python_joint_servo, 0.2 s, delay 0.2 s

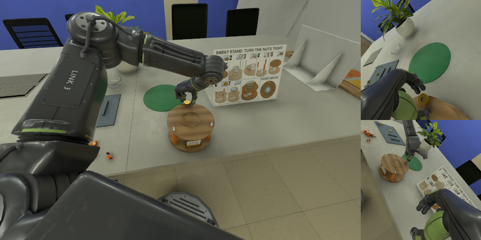R joints 130 67 -97 89 -54 89 151, 423 -320 344, -2 -2 -100, 51 86 -2, 36, tips 15 21 125, 23 72 125, 6 73 125, -10 40 66, -22 39 60. L joints 112 20 -114 97 83 -99 134, 502 141 133, -1 0 -100, -45 -89 0, 37, tips 15 -20 124, 24 -73 125, 7 -73 125, -10 -40 66, -22 -40 59. Torso joints 296. Base. Head 20 50. Camera 94 24 509, 60 22 -77, 34 -94 0
right.servo_j([2.275, 1.170, -1.702, 1.556, -0.947, 1.559, 2.640])
right.gripper.move(0.036)
right.move_thumb(0.015, 0.021, 0.125)
right.move_index(0.023, 0.072, 0.125)
right.move_middle(0.006, 0.073, 0.125)
right.move_ring(-0.010, 0.040, 0.066)
right.move_little(-0.022, 0.039, 0.060)
left.servo_j([1.953, 0.356, -1.987, 1.690, 1.453, -1.726, 2.346])
left.gripper.move(0.037)
left.move_thumb(0.015, -0.020, 0.124)
left.move_index(0.024, -0.073, 0.125)
left.move_middle(0.007, -0.073, 0.125)
left.move_ring(-0.010, -0.040, 0.066)
left.move_little(-0.022, -0.040, 0.059)
torso.move(0.296)
base.move(0.000, 0.000, 0.000)
head.move(0.351, 0.879)

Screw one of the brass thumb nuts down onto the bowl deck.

right.servo_j([2.275, 1.171, -1.702, 1.561, -0.947, 1.557, 2.643])
right.move_ring(-0.010, 0.040, 0.065)
right.move_little(-0.021, 0.039, 0.060)
left.servo_j([1.964, 0.264, -2.044, 1.536, 1.633, -1.783, 2.536])
left.gripper.move(0.038)
left.move_index(0.024, -0.072, 0.125)
left.move_little(-0.021, -0.040, 0.059)
torso.move(0.297)
